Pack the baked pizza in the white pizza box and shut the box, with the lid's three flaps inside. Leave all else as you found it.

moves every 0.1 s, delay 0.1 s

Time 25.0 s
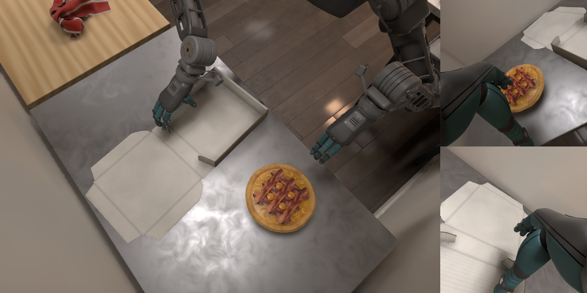C567 R464709361500600501422500437096t515488623i521606624m504606625r487607622e466639464 L571694333501600500578500563096t515512623i521394624m504394625r487393622e653704378

hold
B501500504
B505500514
B509500528
B514500541
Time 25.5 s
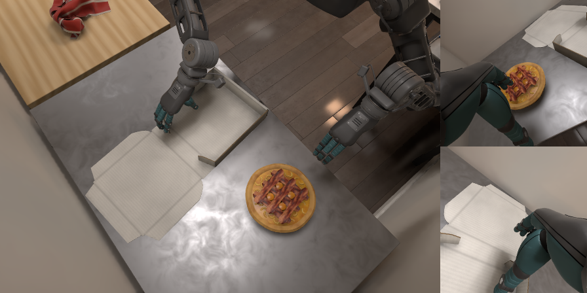C567 R466709358500600501424500435096t515488623i521606624m504606625r487607622e466639462 L574694333501600500576500565096t515512623i521394624m504394625r487393622e654704378

B518499552
B521498562
B524497569
B525495573
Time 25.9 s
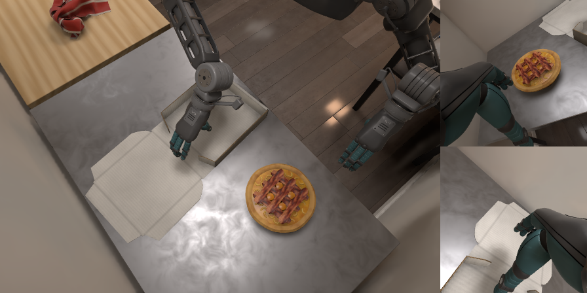C567 R480709335499600501435500424096t515488623i521606624m504606625r487607622e463639441 L590694329501600500565500576096t515512623i521394624m504394625r487393622e661704386

B525494574
B524493573
B522492569
B520492562
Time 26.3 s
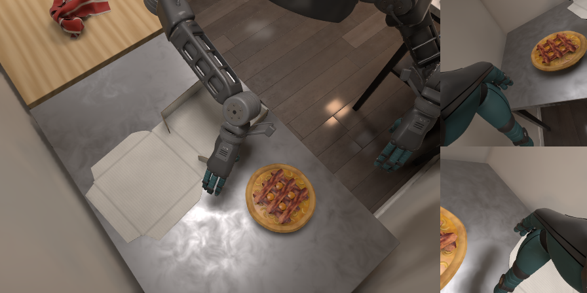C567 R502708311499600501454500411096t515488623i521606624m504606625r487607622e462639410 L611694329501600500546500589096t515512623i521394624m504394625r487393622e667704401

B516492552
B512493541
B508496528
B504498514
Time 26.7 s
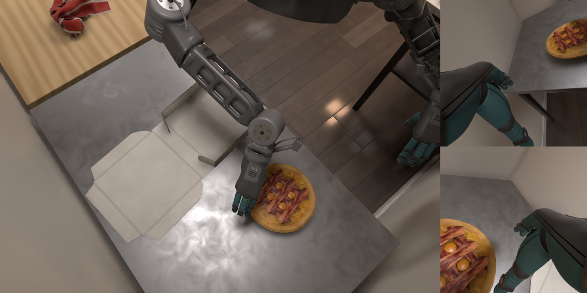C567 R518708300499600500467500405096t515488623i521606624m504606625r487607622e465639389 L624694334501600500533500595096t515512623i521394624m504394625r487393622e669704414

hold
hold
hold
hold
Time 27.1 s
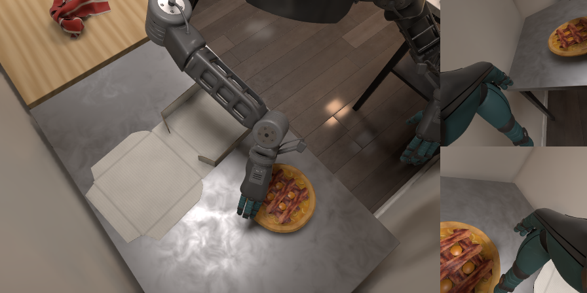C567 R520709299499600500469500405096t515488623i521606624m504606625r487607622e466639386 L625694334501600500531500595096t515512623i521394624m504394625r487393622e669704416

hold
hold
hold
R501500500500501499500
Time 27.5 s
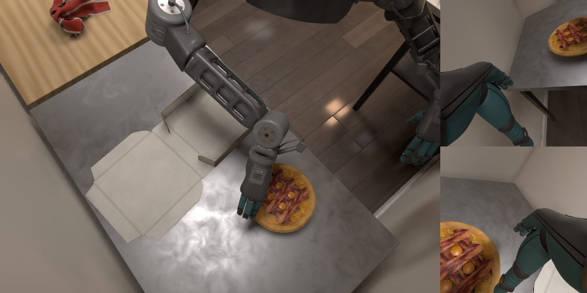C567 R520709299499600500469500405096t515488623i521606624m504606625r487607622e466639386 L625694334501600500531500595096t515512623i521394624m504394625r487393622e669704415

R501500500500502497500
R502501501501504495500
R503501501501507493500
R505502501501510490500
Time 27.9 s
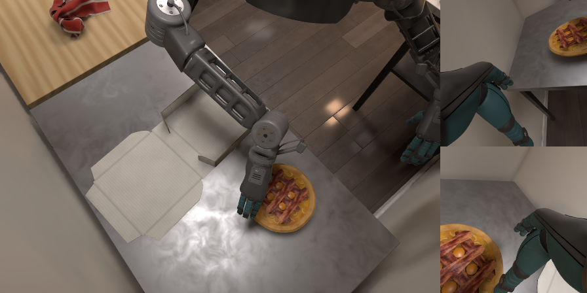C567 R521709299505600501464503407096t515488623i521606624m504606625r487607622e465639386 L625694334501600500531500595096t515512623i521394624m504394625r487393622e669704415

R506502501501512488500
R506502502502514486500e497504501
R507501502503517484500e498502501
R508501501503520482500
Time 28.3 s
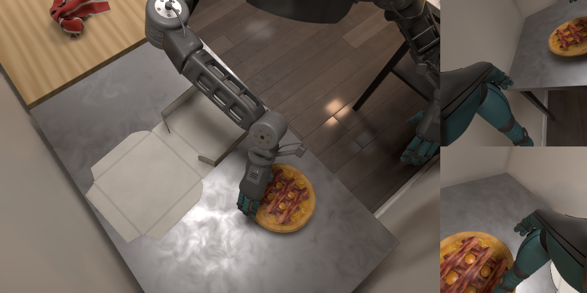C567 R524710300524597500448513415096t515488623i521606624m504606625r487607622e464642387 L625694334501600500531500595096t515512623i521394624m504394625r487393622e669704415

R508500501504522480500
R507500501505524478500
R506500500507526477500e495509502
R506499500508528477500e496507501
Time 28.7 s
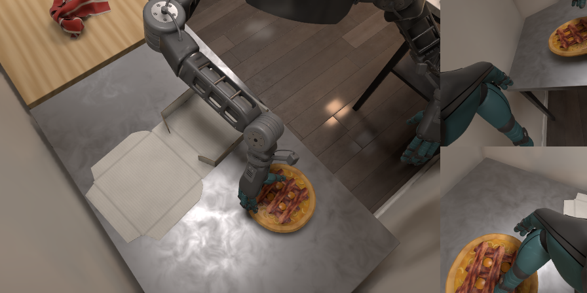C567 R528709300551585492430537439096t515488623i521606624m504606625r487607622e462645387 L625694334501600500531500595096t515512623i521394624m504394625r487393622e669704415

R506498500509530476500e495509502
R504499500510532475500e494512503 Le500499501
R502498499512533475500
R500498499514534475500
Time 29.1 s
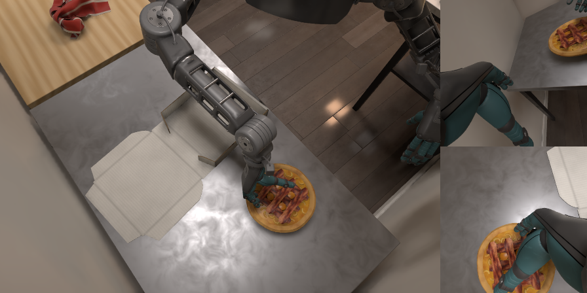C567 R531708299571565473430569479096t515488623i521606624m504606625r487607622e460649388 L625694334501600500531500595096t515512623i521394624m504394625r487393622e669704415

R499499500516535475500
R498498500518536475500
R496499501520537476500
R495499502522537476500
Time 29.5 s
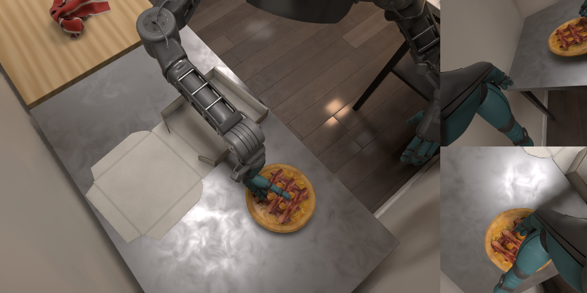C567 R531706298571547448463588529096t515488623i521606624m504606625r487607622e457655390 L625694334501600500531500595096t515512623i521394624m504394625r487393622e669704416

R494500502523536476500
R493500503524535477500
R493499505526534478500
R493499505527533478500
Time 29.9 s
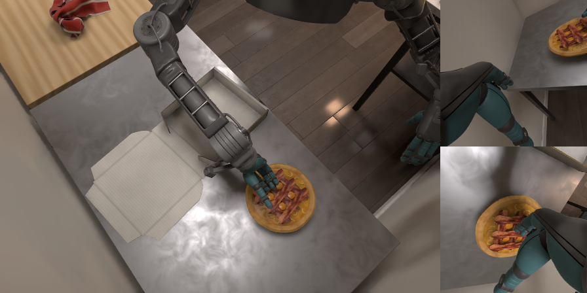C567 R528706299553547429520574564096t515488623i521606624m504606625r487607622e455660392 L625694334501600500531500595096t515512623i521394624m504394625r487393622e669704415

R493499505528531478500
R494498507529529479500e495514507
R494496507529527480500e495513507
R494496507529526481500e495513507
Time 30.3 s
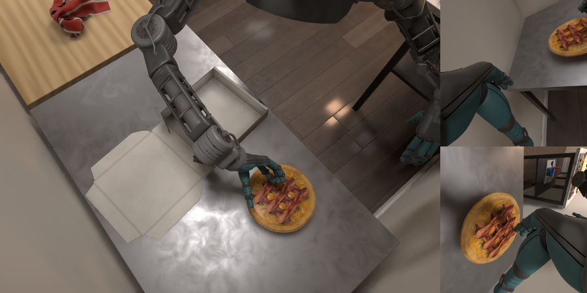C567 R524706301537563431569531566096t515488623i521606624m504606625r487607622e452665395 L625694334501600500531500595096t515512623i521394624m504394625r487393622e669704415

R493495506529524481500
R494494506528521482500
R494494506526519483500
R494493506525517484500e496510507
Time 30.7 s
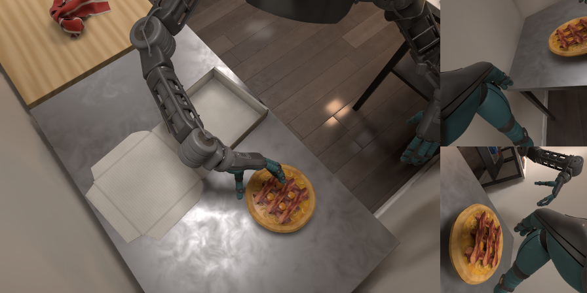C567 R521704305536578449590485540096t515488623i521606624m504606625r487607622e450669398 L625694334501600500531500595096t515512623i521394624m504394625r487393622e669704415

R495493505524515485500e498511506
R495493504523513486500e498508505
R495492503520512487500e497507505
R494492503518510489500e497506505
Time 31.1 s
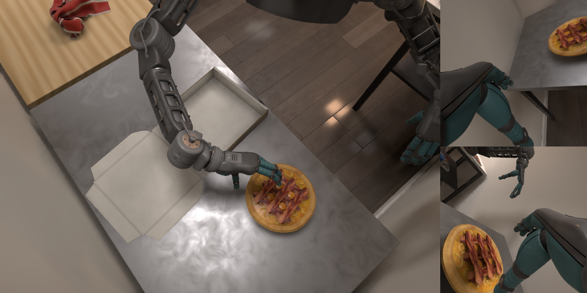C567 R520701308545584469589456509096t515488623i521606624m504606625r487607622e448673400 L625694334501600500531500595096t515512623i521394624m504394625r487393622e669704415

R495494503516508490500
R496494502513507491500
R496495501511505493500
R497496500508504495500
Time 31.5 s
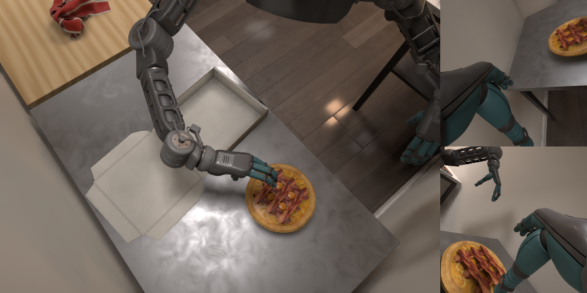C567 R518698309554582482582444487096t515488623i521606624m504606625r487607622e447675403 L625694334501600500531500595096t515512623i521394624m504394625r487393622e669704416

R498497500505503496500
R499499501503501498500
hold
hold
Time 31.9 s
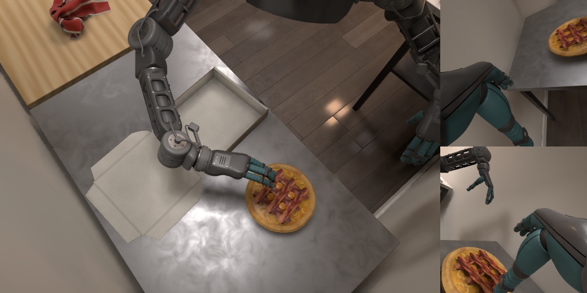C567 R517697310557581486579441481096t515488623i521606624m504606625r487607622e446676403 L625694334501600500531500595096t515512623i521394624m504394625r487393622e669704415

Rt500501500i500499500m500499500r500499500 Lt500499500i500501500m500501500r500501500
R500501500t500512501i500488501m500488500r500488500 L496501498499502501500t500489501i500512501m500512500r500512500
R500502500t500511501i500487501 L491503495499505502500t500491501i500513501
R500504500i500494501m500489500r500489500 L485505490498510504500t500492501i500506500m500511500r500511500
R500505499t500505500i500497500 L480507486497514506500t500495500i500503500
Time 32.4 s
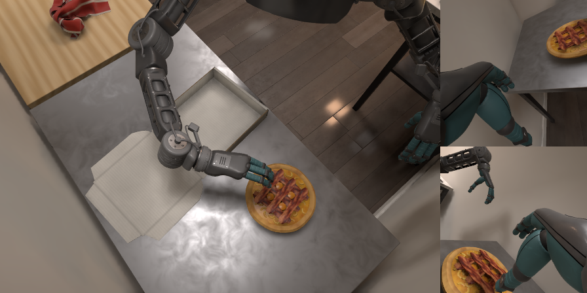C567 R517698310557581486579441481084t515497624i521595625m504597625r488597622e447676403 L623694333499600499535501594084t515504624i521405625m504403625r488403622e669704415

R500507499t500509501i500495500m500498500 L476508484496515507500t500490501i500505501m500502500
R500507500t500502500i500497500m500499500 L475508484496516507500t500497500i500502500m500501500
R500507500 L475508484496516507500t500491501i500506501m500504500
R500506500 L476508484496516507500t500502500i500499500m500501500
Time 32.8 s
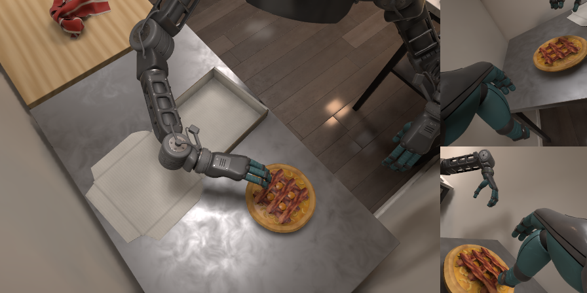C567 R517701310557581486579441481072t515505625i521590626m504592625r488592622e447677403 L613698327490599496554509584072t515496625i521410626m504408625r488407622e666706412

R500507500 L476509485496516508500
R500507500 L476509485496516508500t500505499i500497499m500498500
R500507500 L477508485496516507500
R501507500 L477508485495516507500
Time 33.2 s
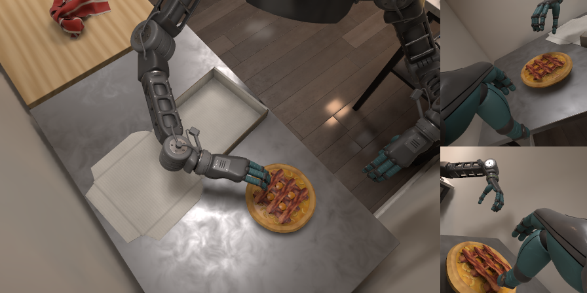C567 R517703310557581486579441481075t515502624i521591626m504592625r488592622e448678403 L602701320477597495571520567073t515497625i521409626m504409625r488407622e663707406

R501507499 L477508485495516507500
R500507500 L478509486496516507500
R499506500 L478509486496517507500
R499506500 L479509486496517507500
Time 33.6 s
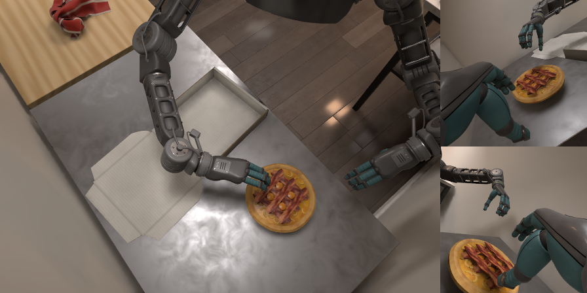C567 R517707309557581486579441481075t515502624i521591626m504592625r488592622e449679403 L591705314466594496583532546075t515498624i521408625m504408625r488407622e658708399

R500507499 L479509485496516507500
R500507500 L479509485496516507500
R500507500 L480509486496516507500
R500507500 L480509486496516507500
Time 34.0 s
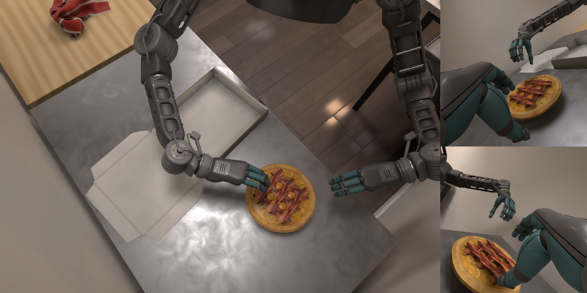C567 R517709309557581486579441481075t515502624i521591626m504592625r488592622e450680403 L582708308456590500588543522075t515498624i521408625m504408625r488407622e650709389

R500507500 L480509486496516507500
R500507500 L480509486496516507500
R500506500 L482509486496515507500
R500506500 L483509487497514506500
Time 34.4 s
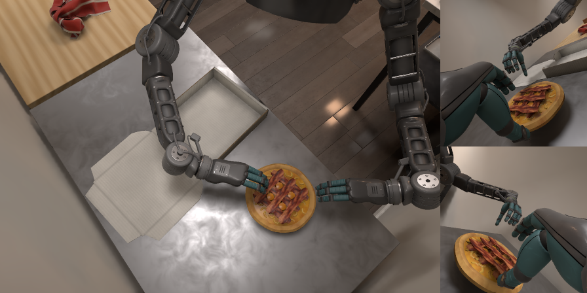C567 R517713309557581486579441481075t515502624i521591626m504592625r488592622e450681403 L573712302447585507585553498075t515498624i521408625m504408625r488407622e639707378

R500505500 L487507490497511504500
R500503500 L492504494498507503500
L497502497499503501500
hold
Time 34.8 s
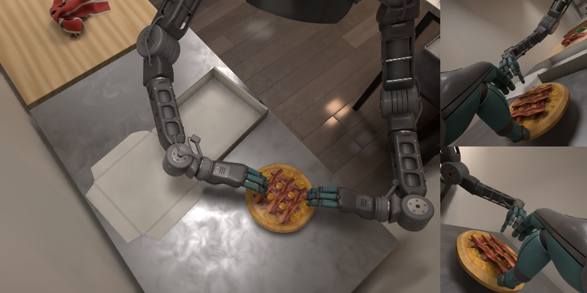C567 R517714309557581486579441481075t515502624i521591626m504592625r488592622e451682403 L567715298443581514579559481075t515498624i521408625m504408625r488407622e631703369

hold
hold
R500505500 L500505500
R500511500 L499512501
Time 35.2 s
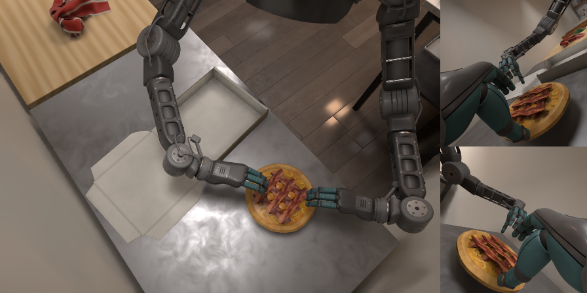C567 R517715309557581486579441481075t515502624i521591626m504592625r488592622e451682403 L567715297443581514579559481075t515498624i521408625m504408625r488407622e630703368

R501521500 L498521501
R501528501500501500500 L497528501500501500500
R503529500 L495529501
R505524499 L493525502
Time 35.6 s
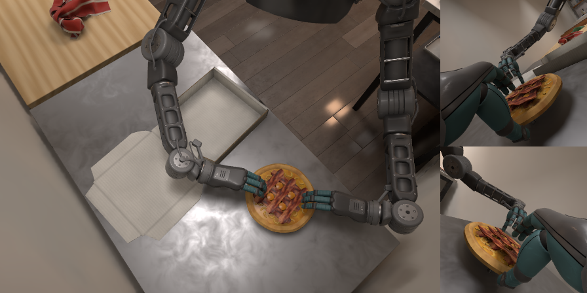C567 R518724310557581486578441480075t515502624i521591626m504592625r488592622e454685403 L565725298443581514578559480075t515498624i521408625m504408625r488407622e629704369

R509516497 L490516502
R512508497 L488509503
R510504498 L490504502
R506502499 L493503502
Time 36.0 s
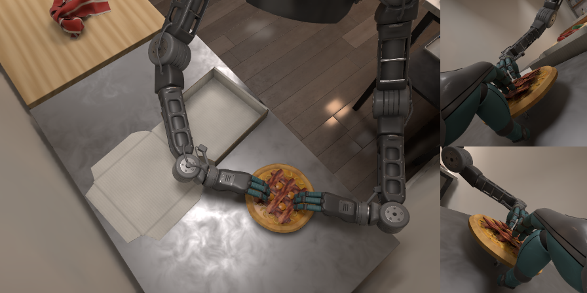C567 R522730308557581486578441480075t515502624i521591626m504592625r488592622e458688402 L561730299443581514578559480076t515498624i521408625m504407625r488407622e626705370

R502501499 L496502502m500501500
hold
Lm500502500
Rt500506500i500497500m500495500r500496500 L499501501t500494500i500501500m500501500r500505500
hold
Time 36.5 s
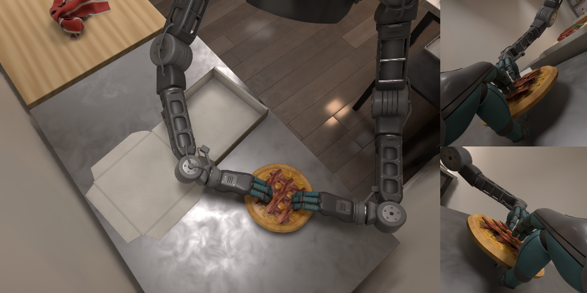C567 R523731308557581486578441480075t515502624i521591626m504592625r488592622e460688401 L560731299443581514578559480076t515498624i521408625m504407625r488407622e625705370

Ri500497500m500495500r500496500 Lt500494500m500500501r500505500
Rt500505500i500497500m500495500r500495500 Lt500495500m500500501r500505500
Rt500505500i500497500m500495500 Lt500495500r500505500
Rt500505500i500497500m500495500r500495500 Lt500495500r500499500
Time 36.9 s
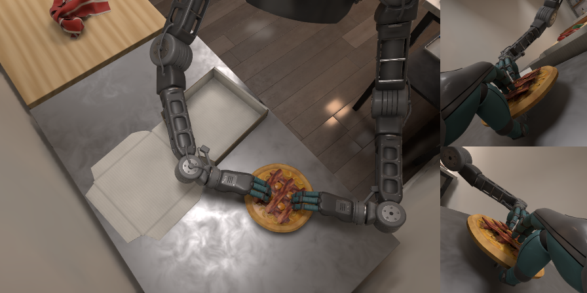C567 R523731308557581486578441480064t515508624i521588626m504586625r488587622e460688401 L560731299443581514578559480069t515492624i521409625m504407626r488413622e625705370

Rt500504500i500496500m500495500r500495500 Lt500496500m500500499r500499500
Rt500504500m500495500r500495500 Lt500496500
Rt500499500i500496500m500499500r500495500 Lt500497500
Ri500496500r500495500 Lt500497500
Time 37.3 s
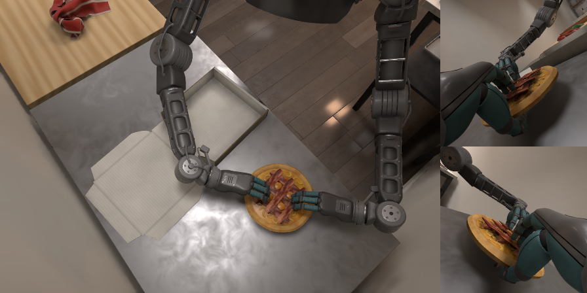C567 R523731308557581486578441480055t515512624i521583626m504581626r488581622e460688401 L560731299443581514578559480064t515486624i521409625m504407625r487412622e625706370

Ri500496500m500501500r500495500 Lt500497500
Rt500501500i500500499m500499500r500498500
Rt500506500i500498500m500498500 Lt499498500
Rt500508500i500497500m500497500 Lt499500500i500503501m500502501
Ri500496500m500497499 Lt500496500i500506501m500503501r500501500
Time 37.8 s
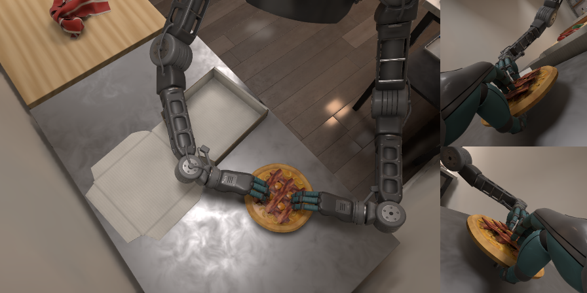C567 R523731308557581486578441480054t515512624i521581625m504581626r488576622e460688401 L560731299443581514578559480060t515482624i521408625m504407625r487412622e625706370

Rt500507499i500495499m500496499r500499500 Lm500503500
Lt500496499i500505500
Lt500497499i500505500m500503500r500501500
Rt500506500 Li500506500m500503500
Lt500498500
Lr500501500
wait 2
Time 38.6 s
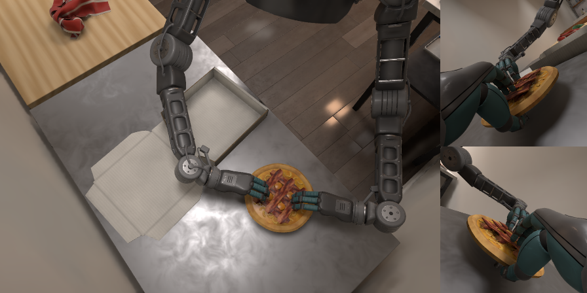C567 R523731308557581485578441480049t515515624i521579625m504579625r488575622e460688401 L560731299443581514578559480053t515479624i521411625m504410625r488414622e625706370

R501496500 L500498500r500501500
R501492500 L500494500t500497500m500503500
R500485500 L500485500
R499477500i500499500 L500477500t501494499m500501500r500501500
R497469502 L498470502
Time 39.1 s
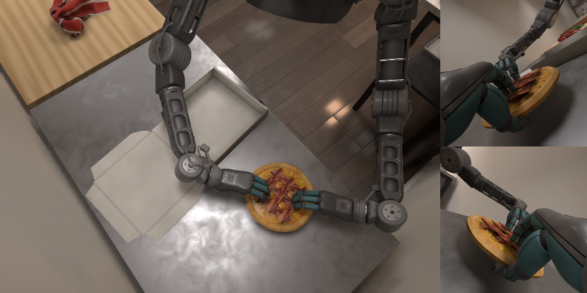C567 R523728308557581486578441480049t515515624i521578625m504579625r488575622e458687402 L560728299443581514578559480054t515481624i521413625m504411625r488415622e626705370

R495469506500499501500 L495469506500499499500
R488477516500498500500 L489477517500498499500
R480486525500497500500 L482487529500497499500
R474495533501496500500 L475495538500497500500
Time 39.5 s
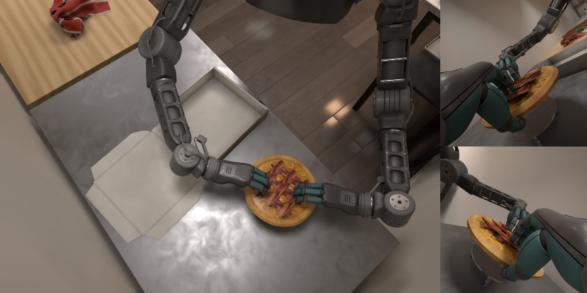C567 R520716311557581486579441481050t515514625i521578625m504580625r488575622e450683405 L558716303443581513579559481054t516480624i521413625m504411625r488415622e628707372

R471498537500496500500e472504530 L472498542500496500500
R470499537500496500500 L472499543500496499500
R471500537500495501500 L472500544500496499500
R471500537500495501500 L472500543500496500500
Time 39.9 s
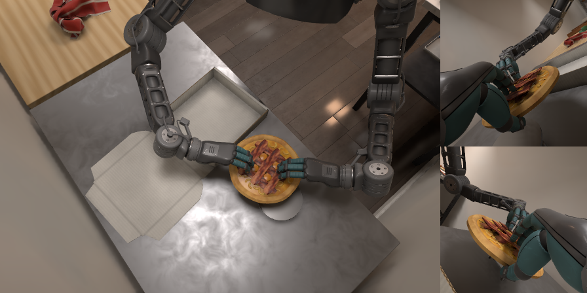C567 R509715327558581489579441486050t515514625i521578625m504580625r488575622e438685417 L546715320442581510580559486054t516480624i521412625m504410625r488415622e629716386

R470499537501495500500 L472499543501496500500t500495499r500501500
R470500537501495500500 L472500543501496499500
R471500537500496500500 L472500543500496499500
R471500537500496500500 L472500543500496499500
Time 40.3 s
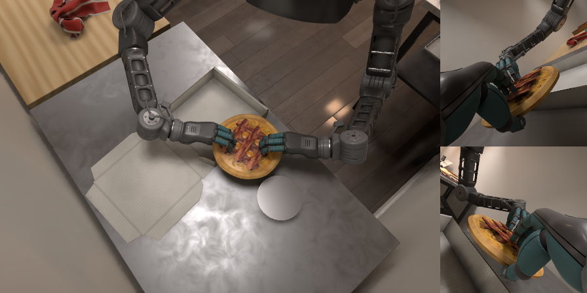C567 R496715343559581493580441491050t515514625i521578625m504580625r488575622e429683431 L534715339441581507580559491054t516480624i521412625m504411625r488416622e629722399

R471500537501495501500 L472500543500496499500
R471499536500495501500 L471500543500496500500e491507529
R471499536500496500500t498506499 L471499543500496500500e488507531
R472500536501496500500 L472499542500496499500e495504522
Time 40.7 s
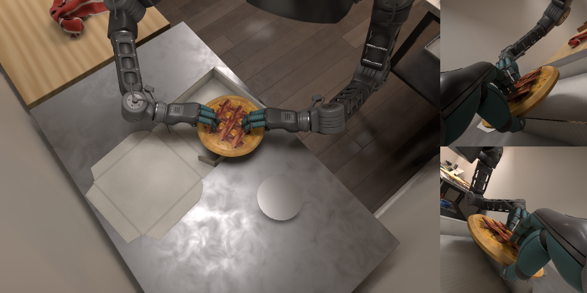C567 R484715360559581497581441496050t516514625i521578625m504580625r488575622e422679445 L522715358441581503581559496054t516480624i521413625m504411625r488416622e627725412

R474500534500496501500 L474500539500497499500e501501514
R481500524500496501500 L481500529500498499500e499501511
R487500516 L488500519
R494500507 L494500509
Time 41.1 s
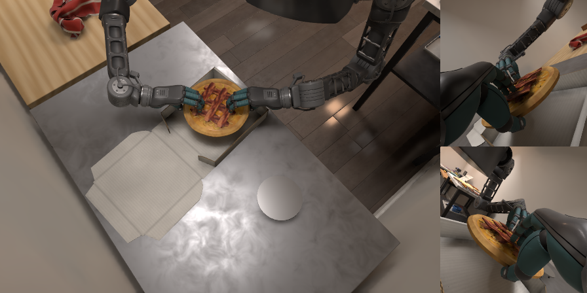C567 R473715374559581500581441501050t515514624i521578625m504579625r488575622e418673456 L511715374441581499581559501054t516481624i521413625m504411625r488416622e626726420

R498499502 L498499502500500499500
hold
hold
R500505499500499501500 L500506500
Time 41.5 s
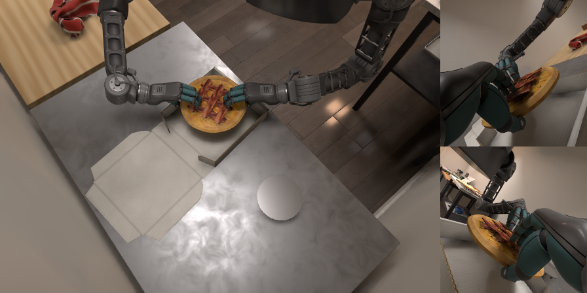C567 R472715376559581500581441501050t515514624i521578625m504579625r488575622e417672458 L510715377441581499581559501054t516481624i521413625m504411625r488416622e625726422

R500513499 L500513500
R500522499 L501522499
R500529499 L501529499
R500530499 L500530499
